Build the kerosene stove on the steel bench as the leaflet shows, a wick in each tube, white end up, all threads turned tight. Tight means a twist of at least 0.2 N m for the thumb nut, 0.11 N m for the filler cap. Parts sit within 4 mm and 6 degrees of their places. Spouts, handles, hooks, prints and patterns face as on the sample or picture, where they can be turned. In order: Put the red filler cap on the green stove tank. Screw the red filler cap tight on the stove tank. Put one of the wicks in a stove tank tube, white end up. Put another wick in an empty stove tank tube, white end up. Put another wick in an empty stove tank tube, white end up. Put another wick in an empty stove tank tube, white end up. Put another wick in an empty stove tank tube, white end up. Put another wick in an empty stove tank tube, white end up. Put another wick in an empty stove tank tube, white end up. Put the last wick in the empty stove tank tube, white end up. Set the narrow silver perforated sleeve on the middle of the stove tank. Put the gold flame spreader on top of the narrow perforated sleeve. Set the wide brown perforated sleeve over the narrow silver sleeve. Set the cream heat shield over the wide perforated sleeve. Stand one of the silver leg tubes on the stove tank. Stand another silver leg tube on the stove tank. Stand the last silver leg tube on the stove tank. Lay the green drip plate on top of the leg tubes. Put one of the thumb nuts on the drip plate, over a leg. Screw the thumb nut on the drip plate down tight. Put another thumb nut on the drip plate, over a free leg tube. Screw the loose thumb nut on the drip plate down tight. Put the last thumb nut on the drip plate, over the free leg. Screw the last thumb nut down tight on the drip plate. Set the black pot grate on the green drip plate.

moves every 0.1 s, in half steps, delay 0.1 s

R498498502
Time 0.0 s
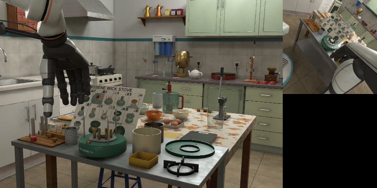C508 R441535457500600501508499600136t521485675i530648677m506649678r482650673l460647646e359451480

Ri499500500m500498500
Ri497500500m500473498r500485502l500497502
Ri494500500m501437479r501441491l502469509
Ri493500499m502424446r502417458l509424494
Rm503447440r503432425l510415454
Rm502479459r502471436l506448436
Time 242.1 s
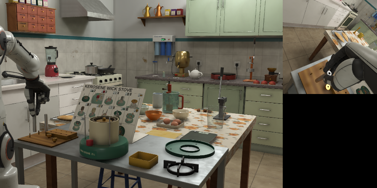C508 R365575624500600501493499600006t521550676i534576678m509579678r486558582l470558574e376490488

R582450452500498500500
R582452450i498493497m499493496r499502498l500501499
R580454450498498500500
R582452450498496498500
R584452452
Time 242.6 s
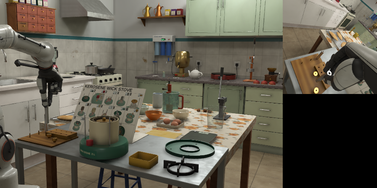C508 R386562612499600502491498600006t521551676i534576678m509579677r485561579l469560572e373491476

R584452452498498498500
R582454450498498500500
R582454452498498500500
R584454452498498500500
R582454452498498498500
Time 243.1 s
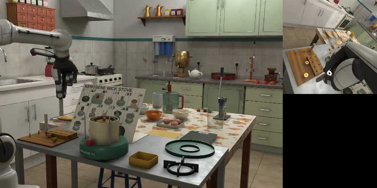C508 R408549599499600503488497599006t521551676i534576678m509579677r485561579l469560572e368491474

R582454452498498498500
R582458452498498500500
R584464452
R574476457
R547500472
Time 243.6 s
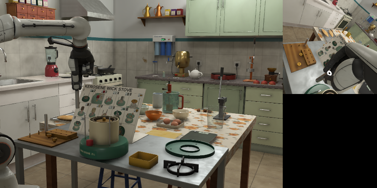C508 R430537586498600504487496599006t521551676i534576678m509579677r485561579l469560572e368490480

R523518487
hold
hold
R500500500
hold
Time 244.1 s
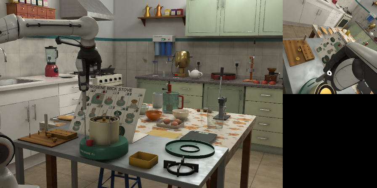C508 R435539584498600502487497599006t521551676i534576678m509579677r485561579l469560572e369490481

hold
hold
hold
R500500500
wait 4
R500500502498498502500
R502504502496498502500
R502508502
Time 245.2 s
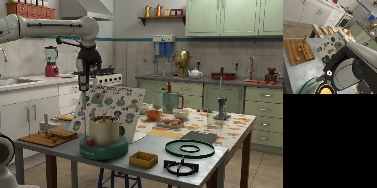C508 R435540584498600501486499599006t521551676i534576678m509579677r485561579l469560572e370490481

R500508500
R498508498
R500510498
R500510500
R500510502
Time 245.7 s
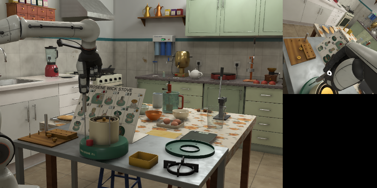C508 R435543584498600500486499599006t521551676i534576678m509579677r485561579l469560572e370490482

R500510502
R502510502
R502510502
R502510502
R500510502
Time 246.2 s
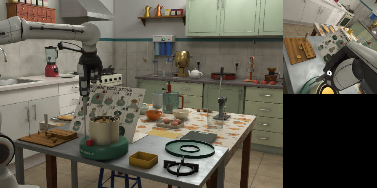C508 R436546585498600500486499599006t521551676i534576678m509579677r485561579l469560572e371490482

R500510500
R500510498
R500510498
R500508498i499494498
R500504498
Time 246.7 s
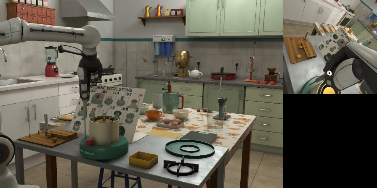C508 R436549585497600500486499599006t521551676i534576678m509579677r485561579l469560572e371490482

hold
hold
R498518498
R498538498
R498556498
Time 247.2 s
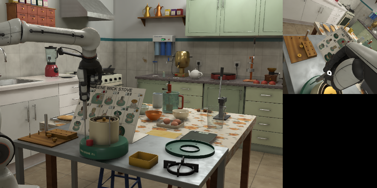C508 R435553584498600500486499599006t522551676i534577678m509579677r485561579l469560572e370490482

R500566498
R500572500
R500568500
R500554498
R500538498
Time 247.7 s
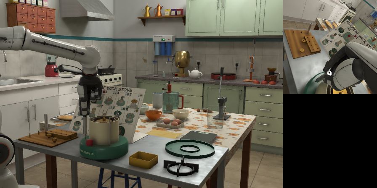C508 R435571584497600500486500599005t522551676i534577678m509579677r485561579l469560572e371490483

R500524500
R500518500
hold
R500502500
hold
hold
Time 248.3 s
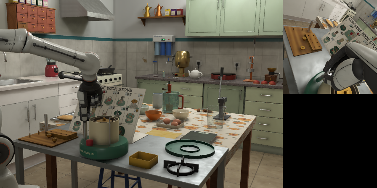C508 R435575584498600501486499599006t522550676i534577678m509579677r485561579l469560572e372490483

Rt500507498i499497499m500497499
R500504500t501500500i500499500m500499500
R500502500t500499500i500501500m500501500
R500496498t500499500i500502500m500502500
R500476498t500499500i500503500m500503500
R498454502t500498500i500503500m500503500
R487438513t500492500i500511500m500508500r500500504l501498505
R471438527500502502500t499494500i499510500m500508500r500498505l500498504
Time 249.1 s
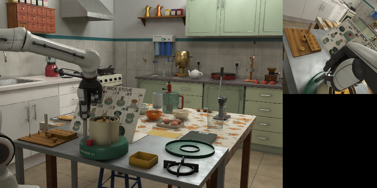C508 R435568585498600501486499599013t522547677i535581678m509583677r485561580l469560572e371490482

R450462548t499497500r500497510l501497508
R435492565500502500500l500499505
R427508573500504498500r500500505l500500504
R425512573500506498500r500500503l501500502
R425516571502506500500r500500503l501500502
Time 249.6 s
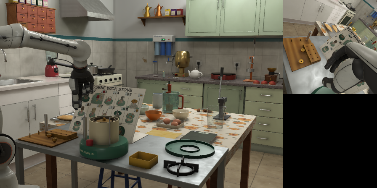C508 R422563598498600499488500599026t521542677i534590678m509590677r486558590l469557581e372490482

R425518573l501500502
R427516573504504500500r500499502l500500502
R425514573504506500500
R425514571504506500500l501499501
R425516573502504500500l501499501
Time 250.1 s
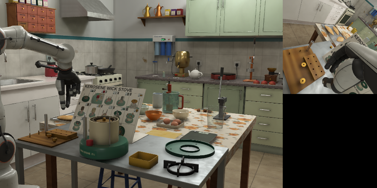C508 R400567620499600499494501600026t521543677i534590678m509590677r486557594l469556584e377490490

R427516571502504500500
R425516573504504500500
R425516573504504500500
R427518573502506500500
R431522569
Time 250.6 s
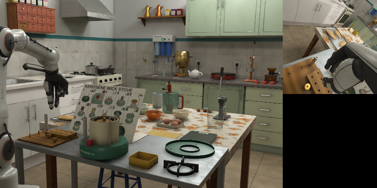C508 R380572640500600499498501600026t521543677i534590678m509590677r486557594l470555585e377492506

R435526563
R454530544
R475530525504502500500
R492520508
R500506500502500502500
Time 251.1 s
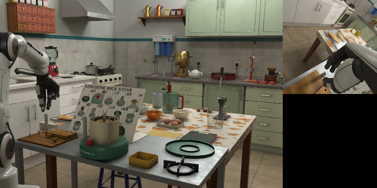C508 R367579652501600499500501600026t521543677i534590678m509590677r486557594l470555585e375495517

hold
hold
hold
hold
R502498496
hold
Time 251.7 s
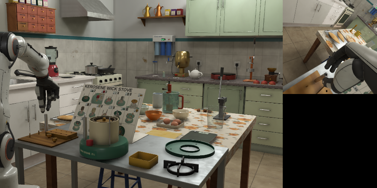C508 R367579652500600500500500600026t521543677i534590678m509590677r486557594l470555585e375495517

hold
hold
R506512500
R510528504
R508538502
R502534500
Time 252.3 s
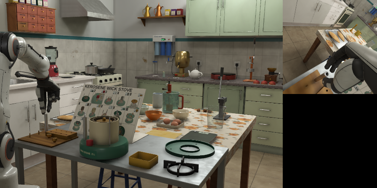C508 R368582653500600500500500600026t521543677i534590678m509590677r486557594l470555585e375495518

R500518498
hold
hold
hold
R502500498t500503500i500496500m500498501
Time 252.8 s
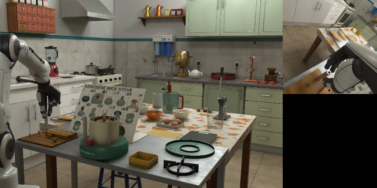C508 R368587653500600500500500600026t521543677i534590678m509590677r486557594l470555585e375496519

Rt500505500i500494500m500496501
Rt500505500i500494499m500495500
Rt500505500i500493500m500494500
Rt500504500i500494500m500494500
Rt500504500i500495500m500495500
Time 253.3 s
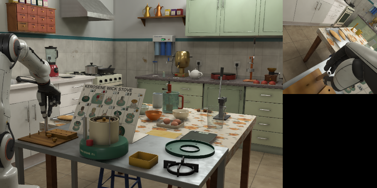C508 R369587653500600500500500600011t521549677i534581679m509583678r486557594l470555585e375496519

Rt500499500i500498500m500494500
R500500498t500503499i499497499m500498499
Rt501510497i499495498m500497498r500501497l500501497
Rt501513496i499495498m500497497r500500496l501500496
Rr500500496l501501496
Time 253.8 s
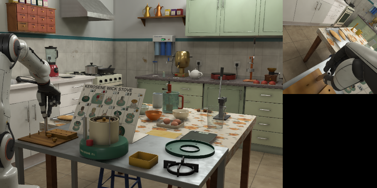C508 R368588653500600500500500600007t521551676i534579678m509580678r486557591l470556582e375496519

Ri499494498m500495498r500500496l501501496
Rr500500496
R502494498t502510497r500501496l500501497
R502480496t502511497r500501496l500501497
R502462496i498493498m499494497r500501496l500501497
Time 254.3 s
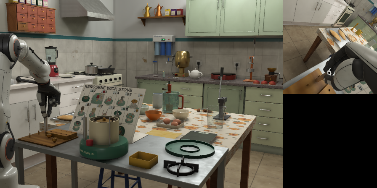C508 R369586653500600500500500600006t521552676i534578678m509580678r486557585l470558577e375496519

R509436488r500501496l500501497
R523418477500502500500r500501497l500501497
R544420458500510500500t503513496r500501497
R561434441500518500500t503514496i498492497m500494497r499502498
R571448431500526500500
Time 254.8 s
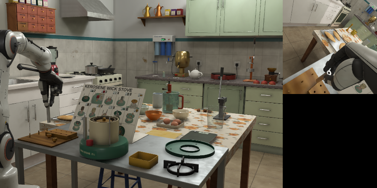C508 R377568645500600501507499600006t521552676i534578678m509580677r486559580l469559573e376492507

R573456429500534498500r499502499
R575462429498538498500
R575462427498538498500
R575464427498536498500
R575462427498536498500
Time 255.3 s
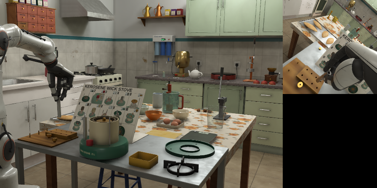C508 R397558626500600502539498592006t521552676i534578678m509580677r485561580l469559573e376490489

R575462429498538498500
R575464429498538498500
R573464429496538498500
R575464429496538498500
R575464429498538496500
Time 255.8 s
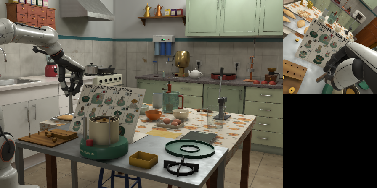C508 R417547607500600502569498573006t521552676i534578678m509580677r485561580l469559573e373490477

R575464429498538496500
R575462429498536498500
R575462431498536498500
R575464431496538498500
R573464431496538498500
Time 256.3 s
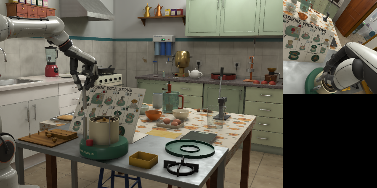C508 R437537588501600502589498545006t521552676i534578678m509580677r485561580l469559573e370491472

R575464431498538498500
R575464429498536498500
R575470429496534498500
R577478427496530496500
R571506435498518498500
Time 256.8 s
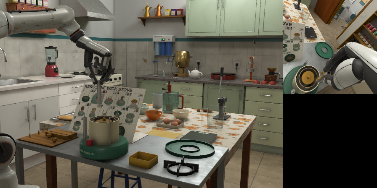C508 R455530571502600502599498517006t521552676i534578678m509580677r485561580l469559573e368491473

R562536443498508498500
R538552464
R513546487
R502528498
R500510500
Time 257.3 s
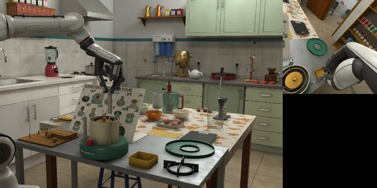C508 R466539560502600501599497512006t521552676i534578678m509580677r485561580l469559573e364492474

Ri498491496m499495498
hold
hold
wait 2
R498500502
hold
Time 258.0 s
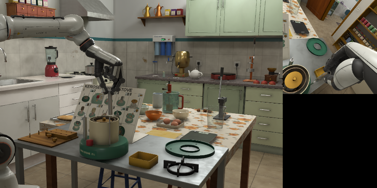C508 R466539561503600500599497511005t521552676i534578678m508580677r485561580l469559573e364492473

hold
hold
R502500498500502502500
R502504498500502504500
R502508498498500506500
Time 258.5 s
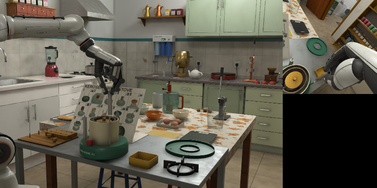C508 R466539561502600500599498511005t521552676i534578678m508580677r485561580l469559573e365492474

R500510500
R500510500500500500500
R500510500
R500510500
R500512500
